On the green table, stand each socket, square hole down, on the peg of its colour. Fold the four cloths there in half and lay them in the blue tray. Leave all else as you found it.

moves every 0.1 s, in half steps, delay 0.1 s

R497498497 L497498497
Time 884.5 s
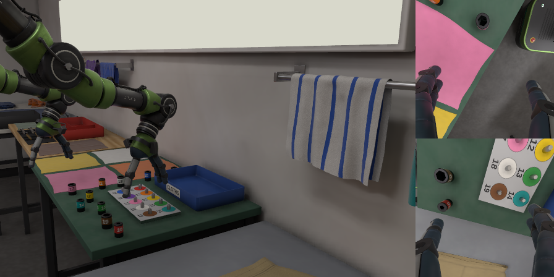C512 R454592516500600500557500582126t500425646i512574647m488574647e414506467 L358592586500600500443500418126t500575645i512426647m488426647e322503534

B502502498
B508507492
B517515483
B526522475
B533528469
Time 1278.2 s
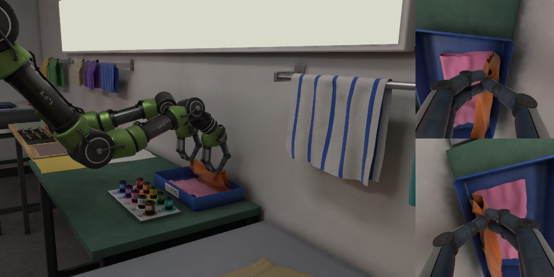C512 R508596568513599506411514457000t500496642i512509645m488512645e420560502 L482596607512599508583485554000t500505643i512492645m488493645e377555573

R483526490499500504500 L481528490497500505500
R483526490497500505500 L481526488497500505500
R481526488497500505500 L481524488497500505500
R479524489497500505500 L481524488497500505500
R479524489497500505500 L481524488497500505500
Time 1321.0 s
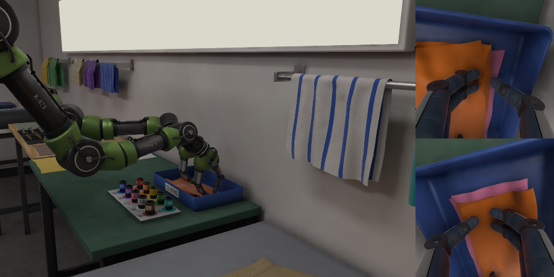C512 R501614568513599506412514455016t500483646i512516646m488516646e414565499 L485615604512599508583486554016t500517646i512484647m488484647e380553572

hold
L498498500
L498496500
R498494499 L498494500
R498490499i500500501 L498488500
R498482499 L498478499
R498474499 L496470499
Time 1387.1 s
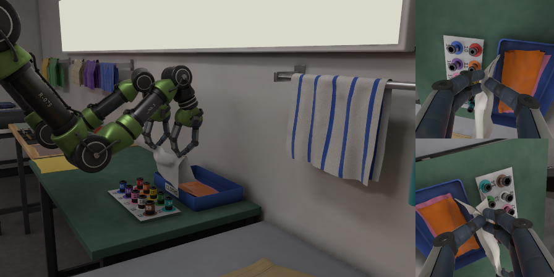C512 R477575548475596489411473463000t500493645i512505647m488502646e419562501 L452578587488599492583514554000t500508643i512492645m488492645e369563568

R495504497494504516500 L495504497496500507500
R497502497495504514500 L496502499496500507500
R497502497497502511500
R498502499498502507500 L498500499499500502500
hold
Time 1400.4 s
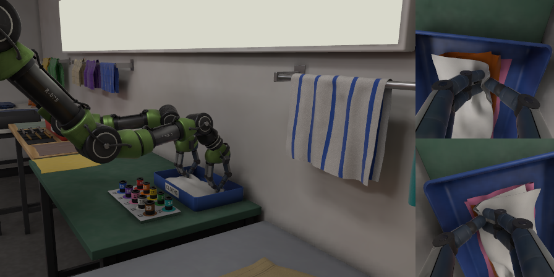C512 R508611568502600501410503456000t500493645i512505647m488502646e424557505 L480610606502600501584497554000t500508643i512492645m488492645e379554574

R510502508505500488500 L512504507504500493500
R507502504504500491500 L508500506502500493500
R505500503 L503500503
L500500502501500498500
hold
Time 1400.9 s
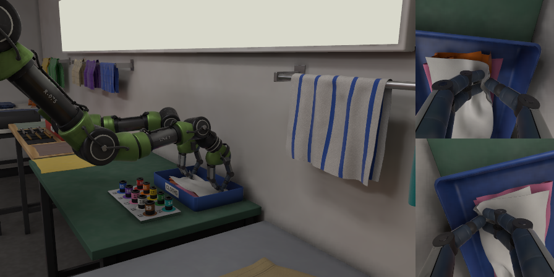C512 R511612570510599505411511456000t500493645i512505647m488502646e423559504 L483611607507600504584491554000t500508643i512492645m488492645e379554574

hold
hold
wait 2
R498496499 L496496499
R496492499 L496492499499500502500
R495484497499500502500 L496486499
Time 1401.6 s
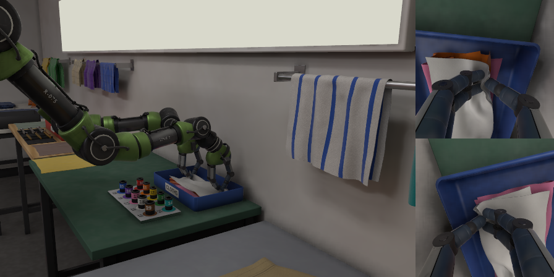C512 R511611570511599505411512456000t500493645i512505647m488502646e423558504 L483611607508600505584491554000t500508643i512492645m488492645e379554574

R493478498499500504500 L495480497497498505500
R493472498498500507500 L493476496497498505500
R490470494496500509500 L493472496495500505500
R490466494496500509500 L490470494496500507500
R488466493496502509500 L490470494496500507500
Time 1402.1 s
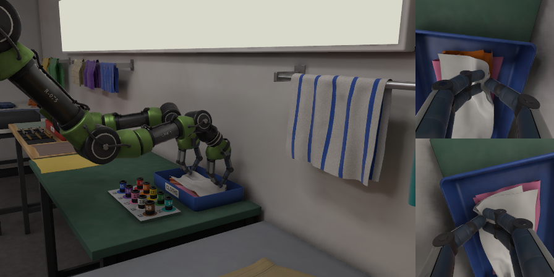C512 R510606570506600503411507455000t500493645i512505647m488502646e424558504 L482607607504600502584495555000t500508643i512492645m488492645e380553575

R486468493494502510500 L488470493498500507500
R486468491495502512500 L486472491497500505500
R484468492495500512500 L483472490495500505500
R483470490495500512500 L483474490495500505500
R483472488494502510500 L483474490495500505500
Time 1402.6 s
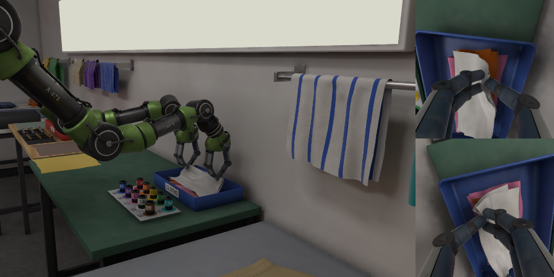C512 R507599568498600499410498456000t500493645i512505647m488502646e425556506 L479601605499600499584501555000t500508643i512492645m488492645e381553575

R483472488494502510500 L483476490497500505500
R481474488494502510500 L481476488498500507500
R479474489496502509500 L481476488498500507500
R478476487496502509500 L479478489497500505500
R478476485496502509500 L478480487497500505500
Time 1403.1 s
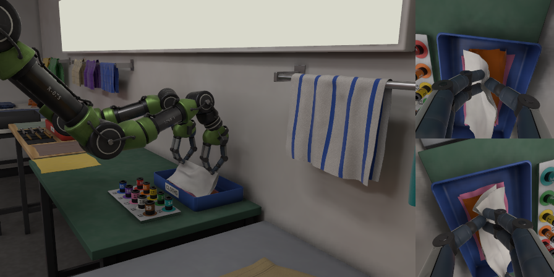C512 R503594565491599496410490458000t500493645i512505647m488502646e426555506 L475595603495600497583506555000t500508643i512492645m488492645e380553574

R478476485496502509500 L480480486497500505500
R476476487496502509500 L480478486497500505500
R478476487496502509500 L481478488497500505500
R478476487496502509500 L481478488497500505500
R481474488496502509500 L481476490497500505500
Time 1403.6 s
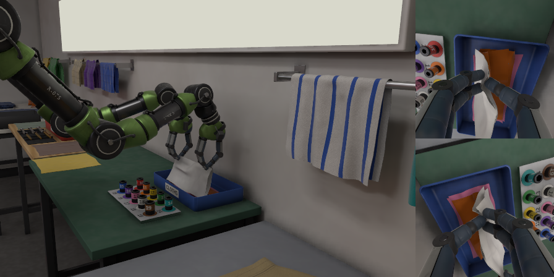C512 R498589562484598493410482460000t500493645i512505647m488502646e426555506 L471591600492600495583510555000t500508643i512492645m488492645e379555574

R481474488496502509500 L481474490497500505500
R481472488496502509500 L483474490497500505500
R481472488496502509500 L483474490
R481472488496502507500 L483474490497500503500
R480474486496502507500 L483474490497500503500
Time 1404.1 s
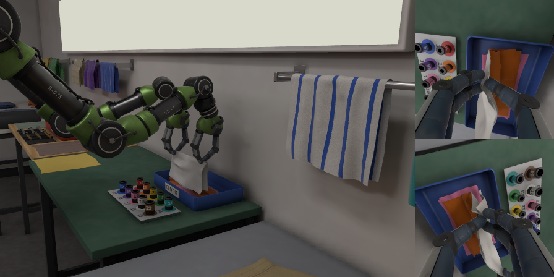C512 R494583559477597491411475462000t500493645i512505647m488502646e427554507 L468586597489599493583514554000t500508643i512492645m488492645e379555573

R478476487496500507500 L483476490497500505500
R478476487496500509500 L481476488
R478478487496502509500 L478478487497500505500
R478478485498502509500 L478480487
R478480485498502507500 L478482487
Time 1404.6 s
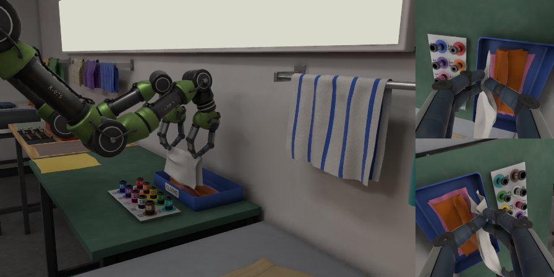C512 R489578556471595488412468463000t500493645i512505647m488502646e428553507 L464581595486598490582517554000t500508643i512492645m488492645e379555573

R478484487497502505500 L481486488499500502500
R484488492497502505500 L484488492499500502500
R488492495 L488492495
hold
hold
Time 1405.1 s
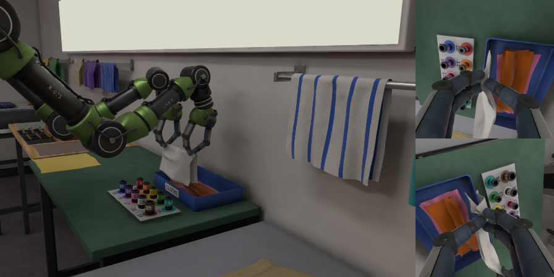C512 R486575554467594487413465465000t500493645i512505647m488502646e428554506 L460578593484598490582519554000t500508643i512492645m488492645e378556572

hold
hold
hold
hold
hold
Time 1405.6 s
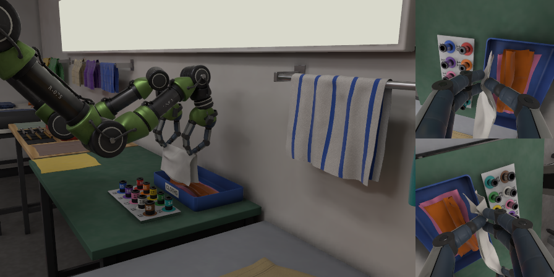C512 R486575554467593487413464465000t500493645i512505647m488502646e428554506 L460578593484598489582519554000t500508643i512492645m488492645e378556572

hold
hold
hold
hold
hold
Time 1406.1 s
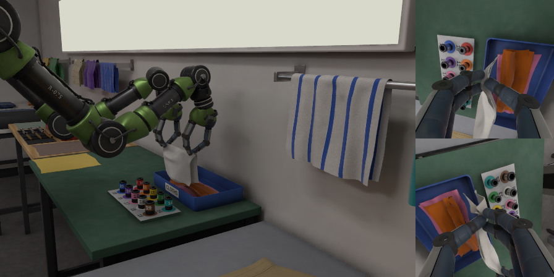C512 R486575554467593487413464465000t500493645i512505647m488502646e428554506 L461578593484598489582519554000t500508643i512492645m488492645e378556572

hold
hold
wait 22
R498498500 L500498500
R500498502501500498500 L502498501
R505498505501498496500 L505498505501500498500
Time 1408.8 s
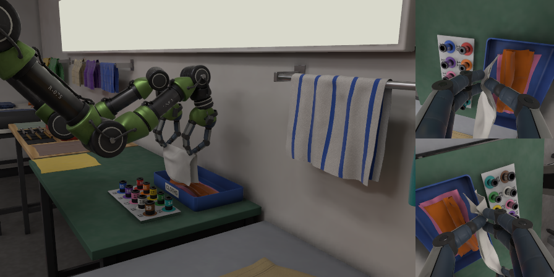C512 R486575554467593487413464465000t500493645i512505647m488502646e428554506 L461578593484598489582519554000t500508643i512492645m488492645e378556572

R510498508502498493500 L510500508503500495500
R515498511502498493500 L515500511503500495500
R517498512504498491500 L517498512505500495500
R520498514504498491500 L520498514504502493500
R520500514503498489500 L520498514504502493500
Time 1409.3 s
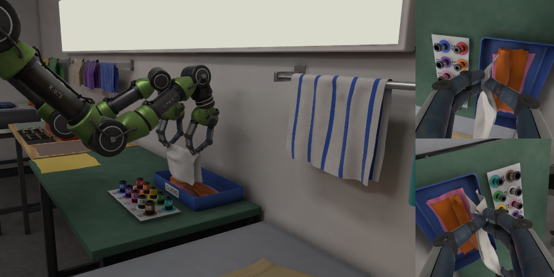C512 R489575556471595488412469463000t500493645i512505647m488502646e428553507 L464578595486599491582516554000t500508643i512492645m488492645e379555573

R517500512503498489500 L520500514504500493500
R517500512505498488500 L518500514504500493500
R517500512506498490500 L517500512504500493500
R517500512506498490500 L517500512504500493500
R518500514504498491500 L520500514504500493500
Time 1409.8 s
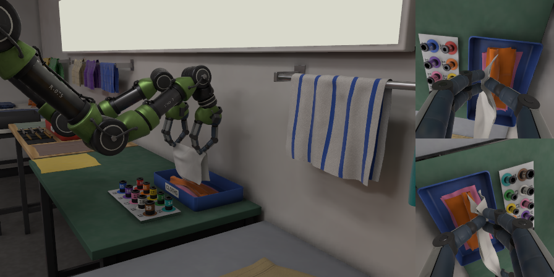C512 R494575559479597491411477461000t500493645i512505647m488502646e428553508 L469578598492600495584510554000t500508643i512492645m488492645e380554573

R518500514503498489500 L518502514504500493500
R518500514505498488500 L520500514506500490500
R520502514505498488500 L520502514506500490500
R519502512505498488500 L520502514506500490500
R519504512505498488500 L520504514506500490500
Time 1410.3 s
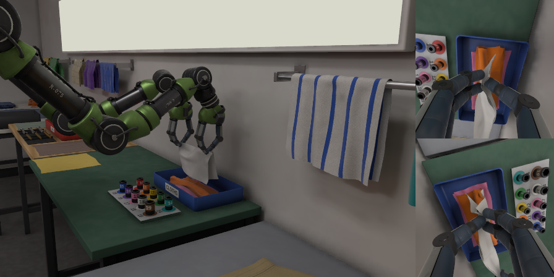C512 R499576563487599494410486459000t500493645i512505647m488502646e428552508 L474579601498600499584503554000t500508643i512492645m488492645e381553574

R520504514505498486500 L519504512506500490500
R518506514505498486500 L517506512506500490500
R517506512505496488500 L517508512506500492500
R515508511506496490500 L515508513506500492500
R515510511506498490500 L515508511504500493500
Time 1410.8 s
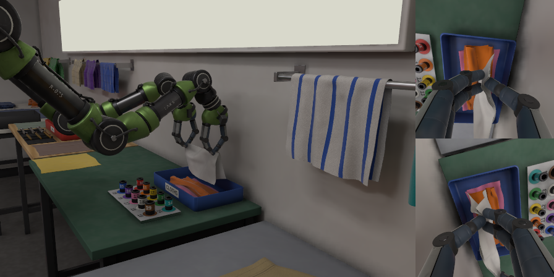C512 R503577566495600497410495457000t500493645i512505647m488502646e428553508 L478580604504600503584495554000t500508643i512492645m488492645e381553574

R513512509506500490500 L513512509504500493500
R511514510504500491500 L513516509504500493500
R510518508504498493500 L510520508504500493500
R508522506502498493500 L510522506
R507524504502500493500 L508524506503500495500
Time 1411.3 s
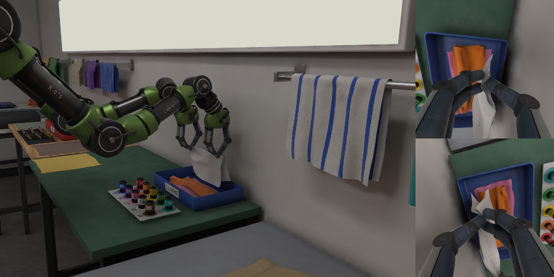C512 R507581569503600502410503456000t500493645i512505647m488502646e427554507 L483584607509599507583489554000t500508643i512492645m488492645e381553574

R503522503502500493500 L505522505
R500522500503500495500 L500522502
R493522498503500495500 L495520497
R490520494503500495500 L490518494
R486520491 L486518491
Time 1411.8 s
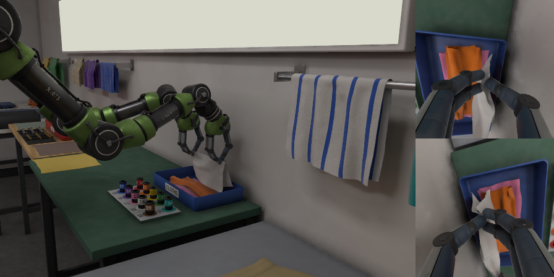C512 R509586569507600504411508455000t500493645i512505647m488502646e425556506 L484589608511599508583486554000t500508643i512492645m488492645e380554574

R483520490501500498500 L483518490
R483520490501500498500 L483518490
R481520490501500498500 L484518492
R483518490501500496500 L484518492
R481518490 L484516492
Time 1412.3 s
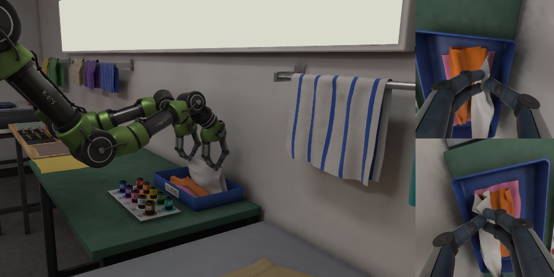C512 R506591567509599505411510456000t500493645i512505647m488502646e421560503 L481594606511599508583486554000t500508643i512492645m488492645e377557573

R481516488501500498500 L483514490
R481516488501500498500m500491496 L481514488
R480514486501500498500 L481514488
R480514486501500498500 L481512488
R481512488 L481512488
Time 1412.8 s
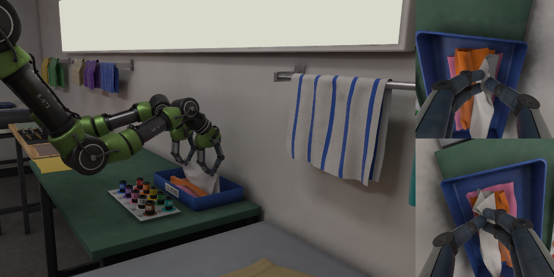C512 R502595565511599506411512456000t500493645i512505647m488502646e416564499 L478597604511599508583486554000t500508643i512492645m488492645e373560571

R479512489 L481510488
R478510487 L481510488
R478512487 L480510486
R478512487 L480508486
R478510487 L478508487
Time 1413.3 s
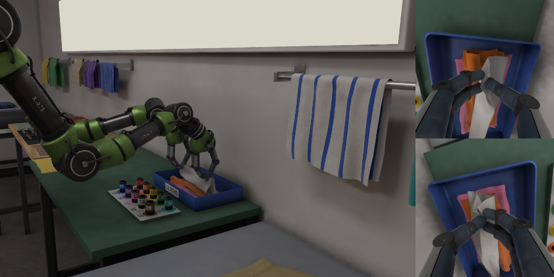C512 R498598562512599506411513456000t500493645i512505647m488502646e412567496 L474600602511599508583486554000t500508643i512492645m488492645e369563570

R478510485 L478508487
R478508485 L478506487
R476508485 L476506487
R476506485 L476504487
R476504487 L478504487
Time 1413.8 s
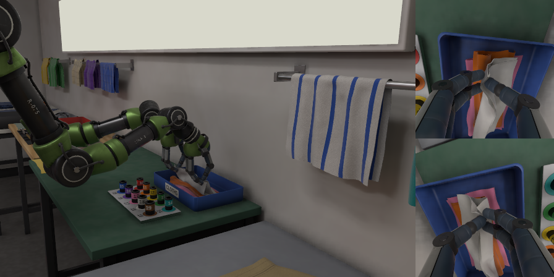C512 R493601559512599506411513456000t500493645i512505647m488502646e407570492 L470602598511599508583486554000t500508643i512492645m488492645e364566568

R476502485 L478502487
R476500487 L478500487
R476500485 L478498487
R476498485 L478498487499500502500
R478496485499500502500 L478496487
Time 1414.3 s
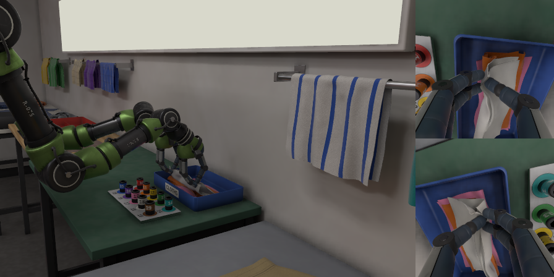C512 R488602556512599506411514456000t500493645i512505647m488502646e403572489 L464603595512599508583486554000t500508643i512492645m488492645e360568567

R478494485 L478496485499500502500
R478492487499500502500 L476494485497500503500
R476492487499500502500 L476492487497500503500
R476492487497500505500 L478490487497500505500
R478490487 L478492487
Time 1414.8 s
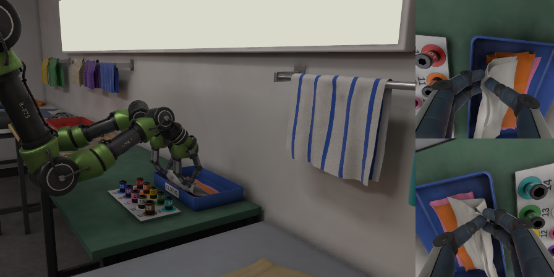C512 R484601553511599506411512456000t500493645i512505647m488502646e400574486 L460602592510599506583488554000t500508643i512492645m488492645e357570566

R483490488497500505500 L481492488499500504500
R487492491 L486494491499500502500
R490494494 L490494494
L495496497
hold
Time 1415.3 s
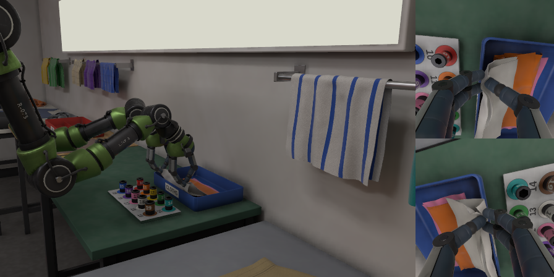C512 R480599550508600504411509455000t500493645i512505647m488502646e399574485 L456601590507600505584491554000t500508643i512492645m488492645e355571565

R498498499
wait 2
R496498499 L495498497
R493496498 L493496496
R490494494499500502500 L488496495499500502500
R487492491499500504500 L486494491
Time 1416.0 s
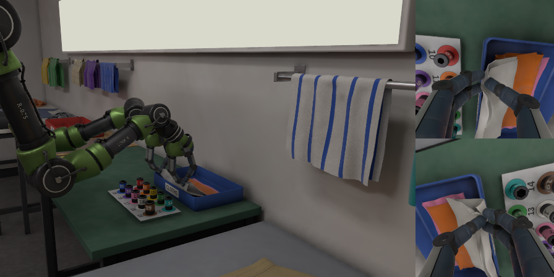C512 R479599550508600504411509455000t500493645i512505647m488502646e399574485 L456601590507600505584491554000t500508643i512492645m488492645e355571565

R485490489498500507500 L483492490497500505500
R483488490498502507500 L481490488497500505500
R484486492496502507500 L483486490495500505500
R486484493496502507500 L484486492495500505500
R488482495494502510500 L486484493495500505500
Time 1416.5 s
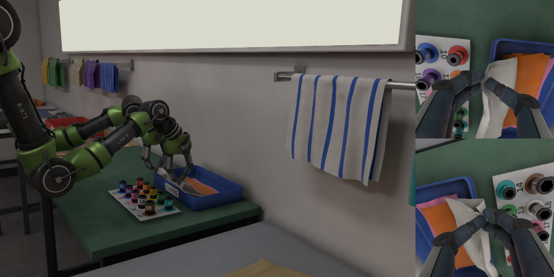C512 R476597548503600501410503456000t500493645i512505647m488502646e399574485 L452599587504600502584496554000t500508643i512492645m488492645e354571565

R490478494495502512500 L488484493496500507500
R492476494495502512500 L490480494496500507500
R492476494495502512500 L490478494496500507500
R493474496495502512500 L493476496496500507500
R493474498493502514500 L493476496496500507500
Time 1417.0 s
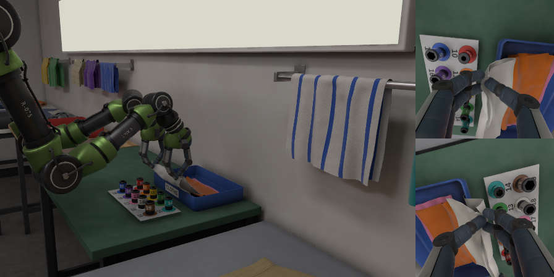C512 R474592546494600497410494458000t500493645i512505647m488502646e402573488 L450595586498600499584502554000t500508643i512492645m488492645e356570565

R496474499493504514500 L495478497496500507500
R498474500493504514500 L496478499496500507500
R498476500495504514500 L498476500496500507500
R500476498495502514500 L498476500496500507500
R500476498495502514500 L498476500496500507500
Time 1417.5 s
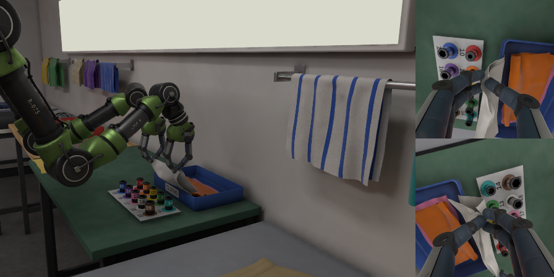C512 R473587546483598493410482460000t500493645i512505647m488502646e408570493 L449590585493600495584509554000t500508643i512492645m488492645e360568566

R500474500493502514500 L498476500496500507500
R500474502493504514500 L498476500496500507500
R500476502493504514500 L500474500496500507500
R502476501495504514500 L500474500496500507500
R502474501495502514500 L500474500496500507500
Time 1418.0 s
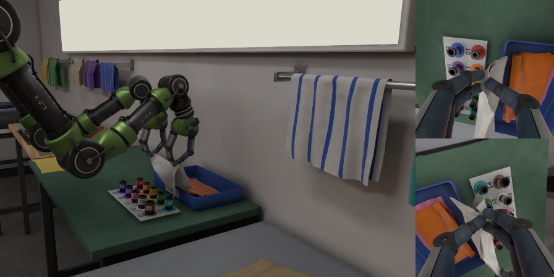C512 R474582546473596489412470464000t500493645i512505647m488502646e415565497 L449585585487599492583515554000t500508643i512492645m488492645e365566567

R502476500495502512500 L500476500495500505500
R500478500495502512500 L500480500497500505500
R500484500 L500484500497500505500
R500488502499502504500 L498488500
R500494500499502502500
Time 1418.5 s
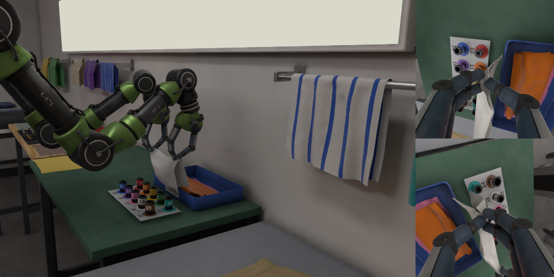C512 R474577547464592486414462466000t500493645i512505647m488502646e420561501 L450580586483598489582521553000t500508643i512492645m488492645e369563569

hold
hold
hold
hold
hold
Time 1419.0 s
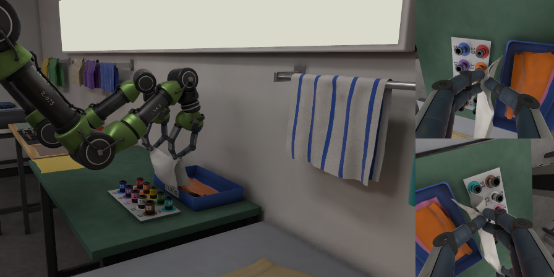C512 R474577547463592486414461467000t500493645i512505647m488502646e421561501 L449580586482598489582521553000t500508643i512492645m488492645e370562569

hold
hold
hold
hold
hold
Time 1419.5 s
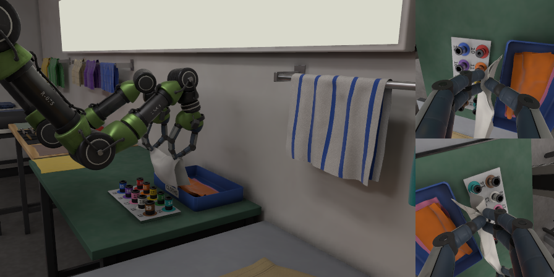C512 R474577547464592486414461467000t500493645i512505647m488502646e421561501 L449580586482598489582521553000t500508643i512492645m488492645e370562569

hold
hold
hold
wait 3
R500498502 L500498502
R503498503501498498500 L505496503501500498500
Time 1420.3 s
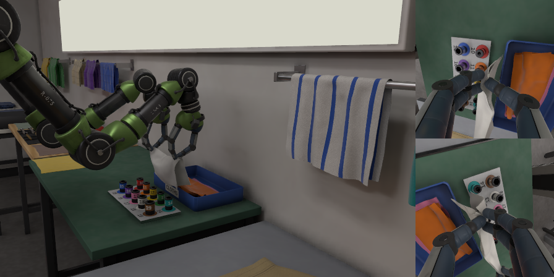C512 R474577547464592486414461467000t500493645i512505647m488502646e421561501 L449580586482598489582521553000t500508643i512492645m488492645e370562569

R508496508503498495500 L512496507503500495500
R515494513504498493500 L517494512502500493500
R521494518504498491500 L523494517504500493500
R526494521505496488500 L526494521504500493500
R527494520505496486500 L527494520506500490500
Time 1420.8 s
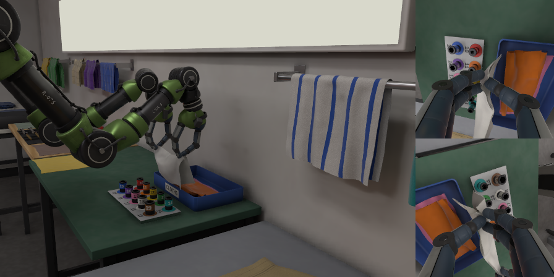C512 R477576549467594487413465465000t500493645i512505647m488502646e422560502 L453579588486598490583517553000t500508643i512492645m488492645e371561569

R527494520505496486500 L527494520506498490500
R527494520505496486500 L527494520506498490500
R527494520505496488500 L527496520506500490500
R527496520505498488500 L527498520506500490500
R527498520505498488500 L527498520506500490500
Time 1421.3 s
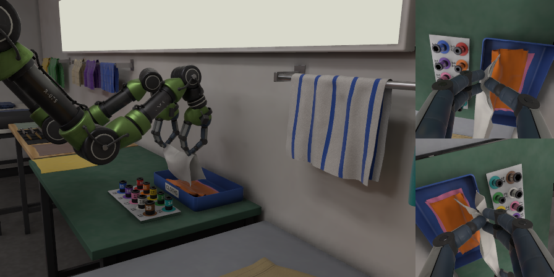C512 R485575554477597490411475461000t500493645i512505647m488502646e423558504 L460578593492600495583510555000t500508643i512492645m488492645e374560571

R527498520505498488500 L529498520506500490500
R527498520505498486500 L529498520506500490500
R527498520505498486500 L529498520506500490500
R527500520505496486500 L527498520506500490500
R527500518505496488500 L527500520506500490500
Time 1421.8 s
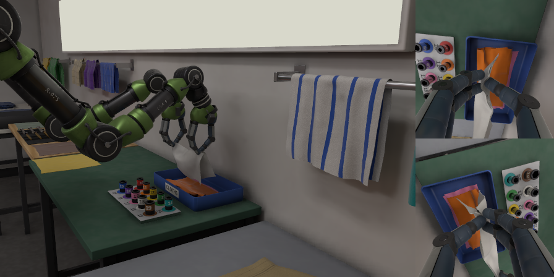C512 R492575559487599494410485459000t500493645i512505647m488502646e424557506 L468578598500600499584501555000t500508643i512492645m488492645e376558572

R527500518505498488500 L527500520506500490500
R527500518507498488500 L529500520506500490500
R527500520507498488500 L529500520506500490500
R527500518505498488500 L527502520506500490500
R527500518505500488500 L527502520506500490500
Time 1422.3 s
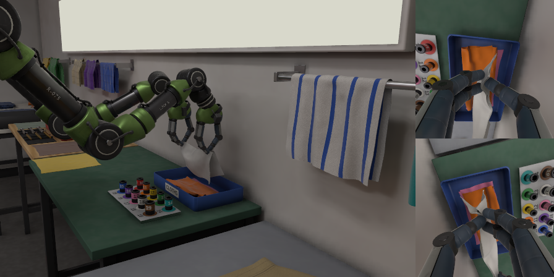C512 R499576563495600498410494456000t500493645i512505647m488502646e425555506 L474578602506600503584493555000t500508643i512492645m488492645e378556573

R527502520505500488500 L527502520506500490500
R527504520505498488500 L529502520506500490500
R529504520505498488500 L530504522506500490500
R529508520505498488500 L532508521506500490500
R529510520506500490500 L529510520506500490500
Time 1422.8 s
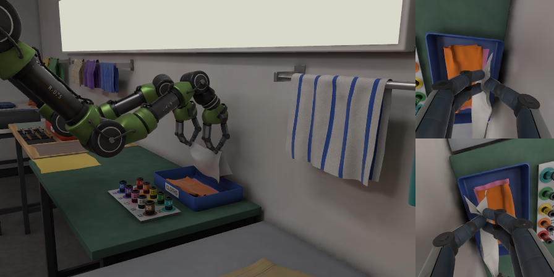C512 R506577569504600502411504456000t500493645i512505647m488502646e427554508 L482580608513599508583484554000t500508643i512492645m488492645e380554574

R527512518504500491500 L527512516506500492500
R522514515504500493500 L522514515
R517516512504500493500 L517518512
R512522507 L513522509501500498500
R508524506501500496500 L510524506
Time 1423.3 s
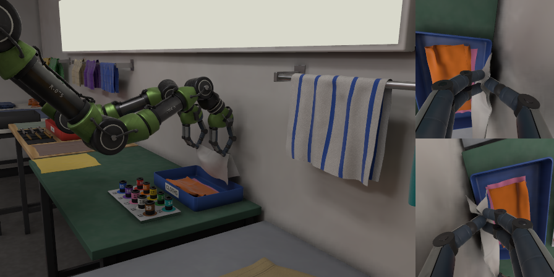C512 R512580572509599505411510456000t500493645i512505647m488501646e428553508 L488583611517598511582480553000t500508643i512492645m488492645e382552575

R503520503 L505520505500500498500
R500514502501500498500 L500514502
hold
hold
hold
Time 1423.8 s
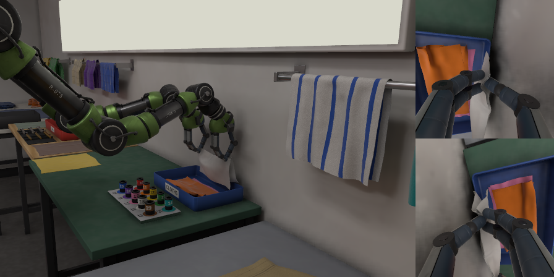C512 R514584573511599506411512456000t500493645i512505647m488501646e427553508 L490587612518598511582479553000t500508643i512492645m488492645e382551576

L498498500
R498498500
hold
hold
L498498499
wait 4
R498500499 L498500499
R498502499 L496502499
R498508499 L495506497
